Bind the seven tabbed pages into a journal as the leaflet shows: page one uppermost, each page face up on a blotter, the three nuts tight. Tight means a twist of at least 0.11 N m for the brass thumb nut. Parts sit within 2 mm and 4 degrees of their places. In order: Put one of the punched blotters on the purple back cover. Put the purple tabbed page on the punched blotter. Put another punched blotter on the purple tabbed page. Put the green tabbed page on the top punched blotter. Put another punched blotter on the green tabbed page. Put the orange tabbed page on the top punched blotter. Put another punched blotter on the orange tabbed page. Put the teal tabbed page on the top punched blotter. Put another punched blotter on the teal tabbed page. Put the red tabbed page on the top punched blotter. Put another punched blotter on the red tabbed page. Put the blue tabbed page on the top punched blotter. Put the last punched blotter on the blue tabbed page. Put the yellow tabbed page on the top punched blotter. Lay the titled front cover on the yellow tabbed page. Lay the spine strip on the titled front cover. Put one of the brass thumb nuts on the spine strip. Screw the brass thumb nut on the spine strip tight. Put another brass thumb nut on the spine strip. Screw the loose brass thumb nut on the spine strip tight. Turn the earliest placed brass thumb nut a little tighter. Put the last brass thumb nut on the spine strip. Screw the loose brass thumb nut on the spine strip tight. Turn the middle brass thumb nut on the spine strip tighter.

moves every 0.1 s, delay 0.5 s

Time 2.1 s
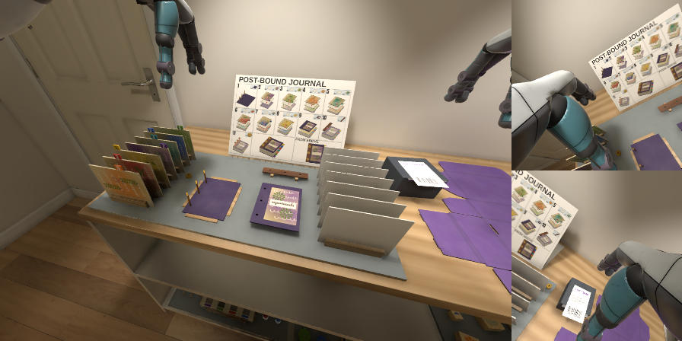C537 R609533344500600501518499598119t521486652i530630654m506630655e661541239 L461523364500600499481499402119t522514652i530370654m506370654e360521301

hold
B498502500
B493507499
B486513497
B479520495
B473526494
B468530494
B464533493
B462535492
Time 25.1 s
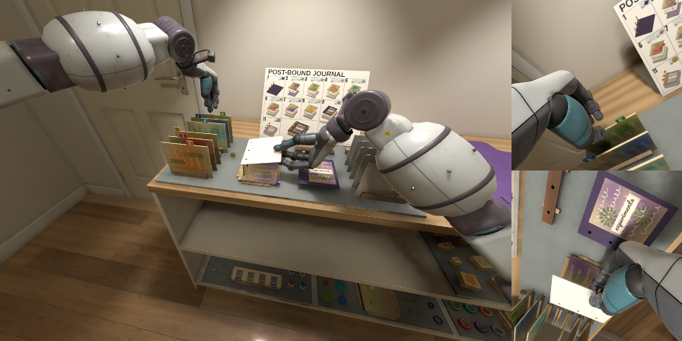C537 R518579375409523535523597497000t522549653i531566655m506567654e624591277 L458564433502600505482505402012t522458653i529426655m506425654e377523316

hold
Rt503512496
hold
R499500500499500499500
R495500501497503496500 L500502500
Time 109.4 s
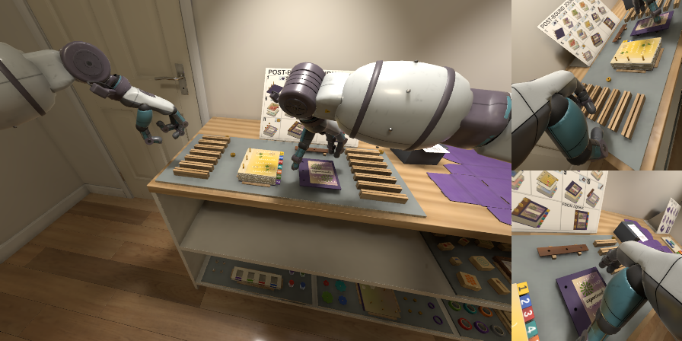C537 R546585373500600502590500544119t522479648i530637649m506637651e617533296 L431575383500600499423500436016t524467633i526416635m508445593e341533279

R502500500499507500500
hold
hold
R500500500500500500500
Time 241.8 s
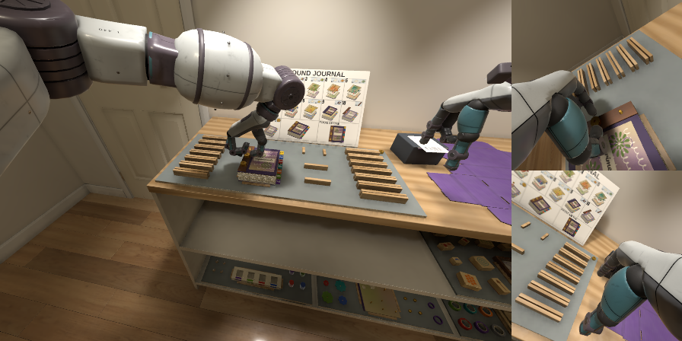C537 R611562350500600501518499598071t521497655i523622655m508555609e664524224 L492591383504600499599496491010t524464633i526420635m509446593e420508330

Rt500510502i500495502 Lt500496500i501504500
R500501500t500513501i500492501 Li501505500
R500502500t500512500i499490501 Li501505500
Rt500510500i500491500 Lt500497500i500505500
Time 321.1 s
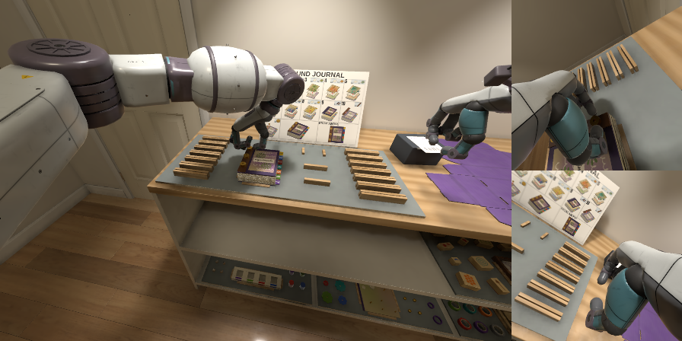C537 R611562350500600500518500598016t524533633i526584636m509554593e664522224 L495592396505600500600495496011t525464633i526420635m509445592e424522335

hold
Lt500501500i501505500
Lt500503500i499500500
Lt500500499i500502499
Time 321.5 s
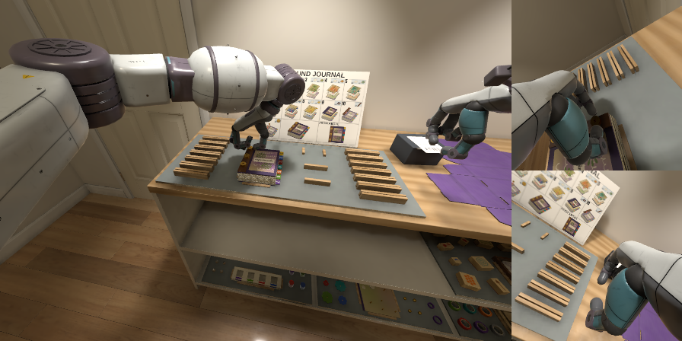C537 R611562350500600500518500598016t524533633i526584636m509554593e664522224 L495592395504600499600496496011t525464633i526420635m509445592e424522335

Lt501496498i501504497m500500496
Lt501494498i501506497
L500500501500515500500m500500496
L499500502500539500500t500494499i501506498m500500496e473489493
L499499503500556500500m500500496e458485488
L499499503501561500500i501507498m500500496e449488484
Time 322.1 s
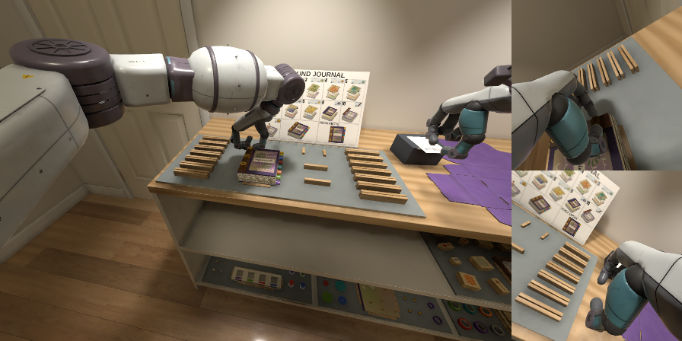C537 R611562350500600500518500598016t524533633i526584636m509554593e664522224 L495592395504600499600496496006t524462633i527425635m509445592e425522335

L500499503501562499500t501494498m500500496
L500500503500562499500i501508497m500500496e444503480
L500500503500558499500m500500496e449506480
L501500503500552499500e458503481
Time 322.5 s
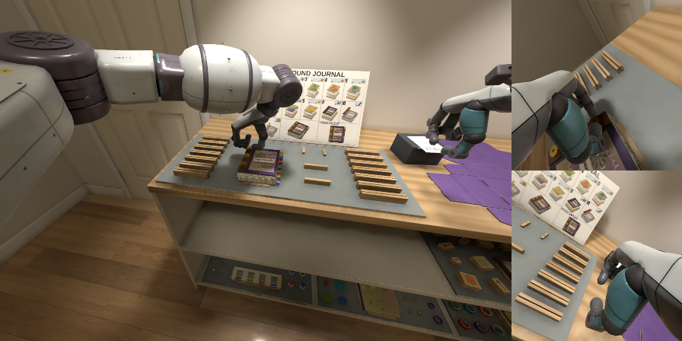C537 R611562350500600500518500598016t524533633i526584636m509554593e664521224 L494591396504600497592496461004t524460632i527426635m509445587e420520333

L501500502500548498500m500499498e466502483
L501500502500543498500
L501500502500539498500
L501500501499537498500e486513495
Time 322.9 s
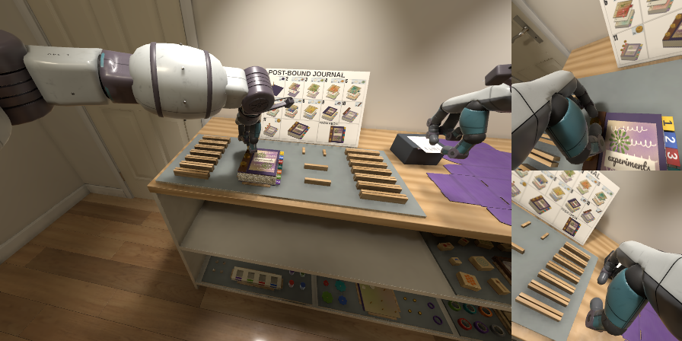C537 R611562350500600500518499598016t524533633i526584636m509554593e664522224 L494591397499600495527495404004t523460633i527427636m509445581e399518327

L501500501499536498500
L502500501500536499500
L502500501500535499500
L502500501499535499500e505535507
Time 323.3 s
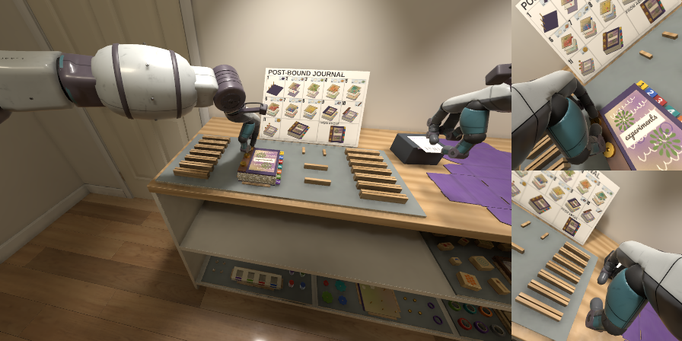C537 R611562350500600500518500598016t524533633i526584636m509554593e664522224 L494591397496600496461495408005t524461633i527427636m509444579e386519320

L501500501498537500500e514550512
L501501500498540500500e522556514
L501501500499536500500e526547513
L501501500499521500500
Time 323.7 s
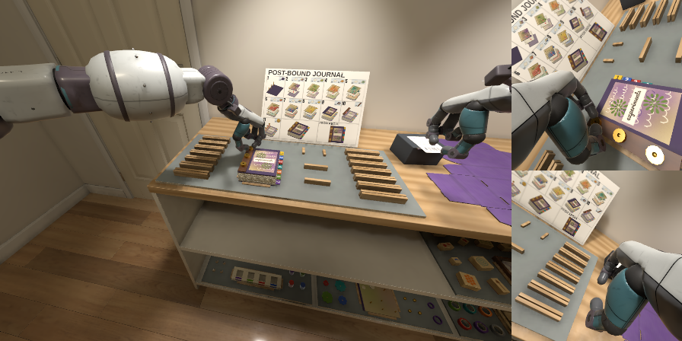C537 R611562350500600500518499598016t524533633i526584636m509554593e664522224 L495591397495600499420495440005t524461633i527427636m509444579e382525319

hold
hold
L500501500499500500500
hold
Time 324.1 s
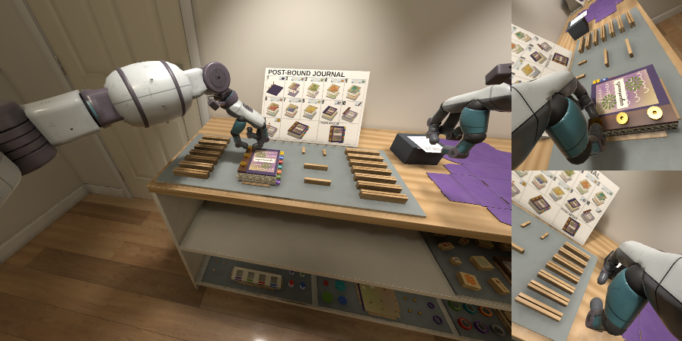C537 R611562350500600500518499598016t524533633i526584636m509554593e664522224 L496591397495600501401496491004t524461633i527428636m509444579e387542323

hold
Lt501495498i501504498
L499499500500497500500t500499500i500501500
L499498501500483500500t500501500i500499500e487491494
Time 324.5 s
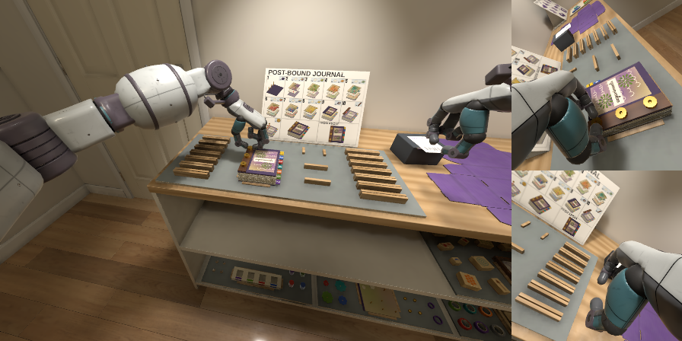C537 R611562350500600500518499598016t524533633i526584636m509554593e664522224 L496591397495600501400495503004t524461633i527428636m509444579e391549325

L499497501500468500500
L498496500500461500500t500502500i500499500e477484488
L498497499500460499500t500502500i500498500e480484489
L499498499501461499500t500504500i499496500
L499499499501462499500i499493500m500501505e492481495
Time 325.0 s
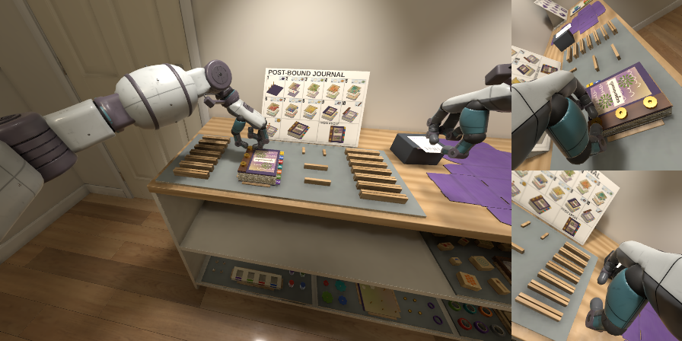C537 R611562350500600500518500598016t524533633i526584636m509554593e664522224 L496591397495600501400495502005t524461633i527427636m509444579e391549325

L499499499501461500500t500501500m500500507
L499499499501460500500i500497499m500500507
L500500498501460500500t500499500m499500507e509490505
L500499499501458500500m499501506
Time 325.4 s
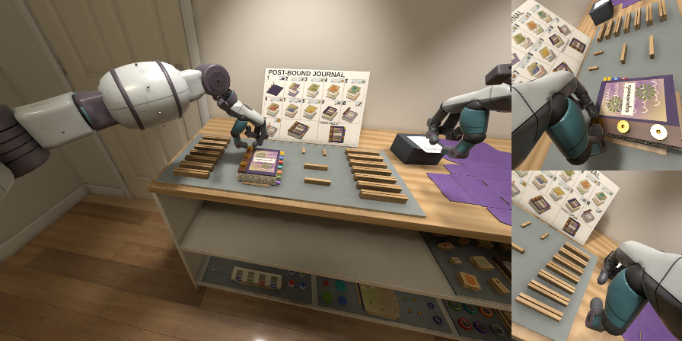C537 R611562350500600500518500598016t524533633i526584636m509554593e664522224 L495590398495600497412494453007t524462633i527426636m509444579e383542321

L500499499501454501500m500501505e524491513
L500500498500450501500
L500501498500445501500m500500502e543492520
L501503498500441502500
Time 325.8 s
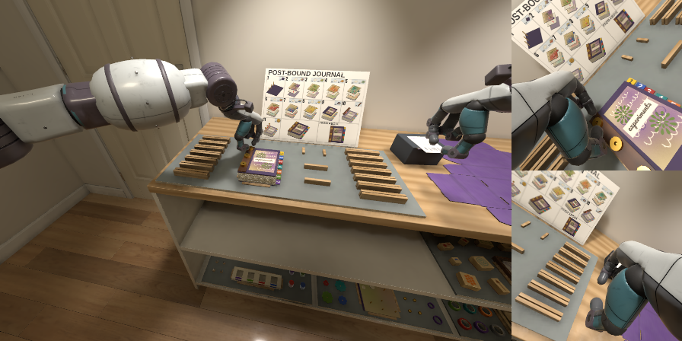C537 R611562350500600500518500598016t524533633i526584636m509554593e664522224 L495590397498600495451495413012t524464633i526419636m509445585e381537320

L502502498500440502500e555502521
L502504497499440502500e556496518
L502504498499440502500e557471513
L502502498499444502500e554459508
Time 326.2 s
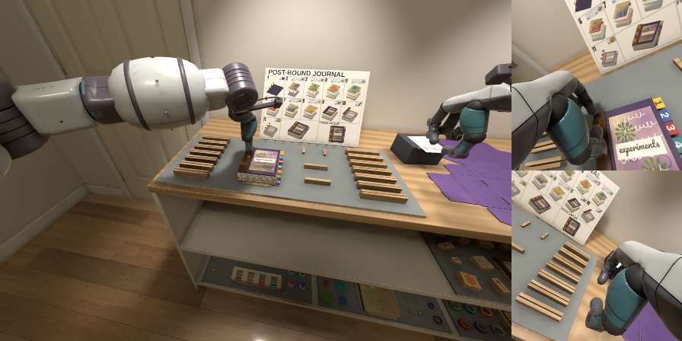C537 R611562350500600500518500598016t524533633i526584636m509554593e664522224 L494589396502600495514494401011t524464633i526420635m509446592e390533325

L501498499499465503500e536470503
L501498500499487502500
hold
hold
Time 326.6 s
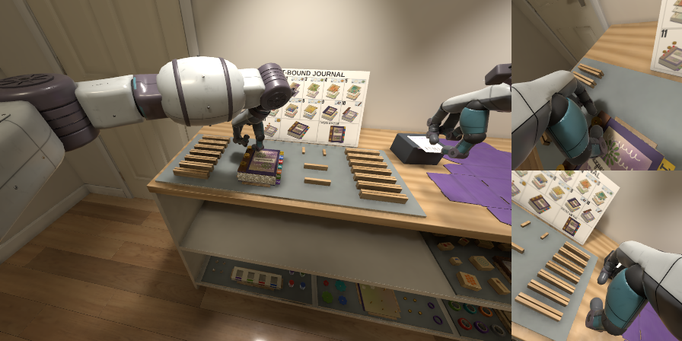C537 R611562350500600500518500598016t524533633i526584636m509554593e664522224 L494591395506600497584493446011t524464633i526419635m508446593e410533332

hold
L501499499
Lt500497500i500503500
Lt500496500i500504500
